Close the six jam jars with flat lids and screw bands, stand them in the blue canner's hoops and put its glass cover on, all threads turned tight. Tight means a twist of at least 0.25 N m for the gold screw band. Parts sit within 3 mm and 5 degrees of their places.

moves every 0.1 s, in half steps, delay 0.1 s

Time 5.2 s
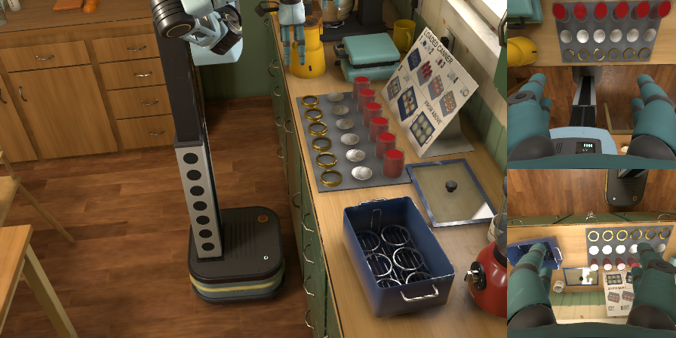C540 R510669570500600500496500600112t519434631i519566631m481566631r481434631e437634557 L543670654500600500504500400112t519566631i519434631m481434631r481566631e508629721

hold
hold
hold
hold
hold
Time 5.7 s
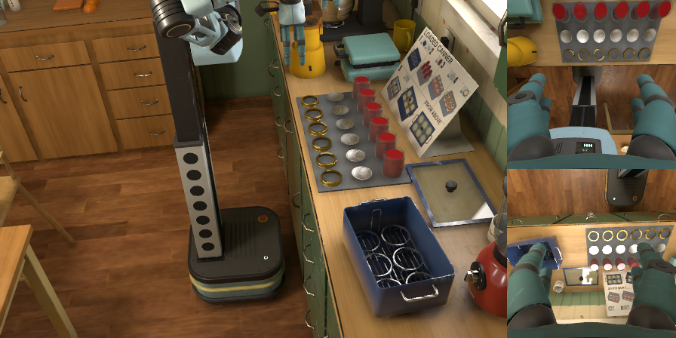C540 R510669570500600500496500600112t519434631i519566631m481566631r481434631e437634557 L543670654500600500504500400112t519566631i519434631m481434631r481566631e508629721

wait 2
B500498496
B501491484
B502482469
R497502492 B503473454
B503466442
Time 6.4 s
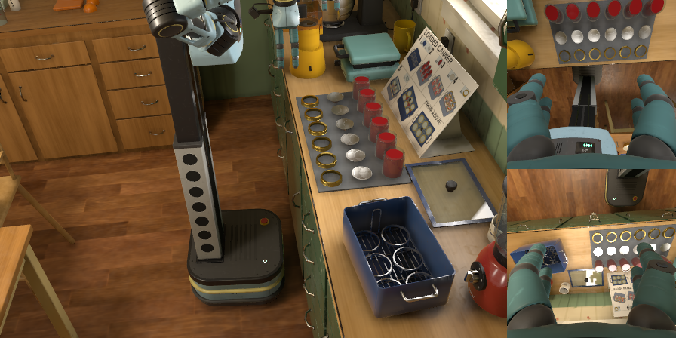C540 R505669563500600499502501600112t519434631i519566631m481566631r481434631e433634553 L543670646500600500498499400112t519566631i519434631m481434631r481566631e511629715

B503461432
B503459427
B503458426
B503459429
B503463436
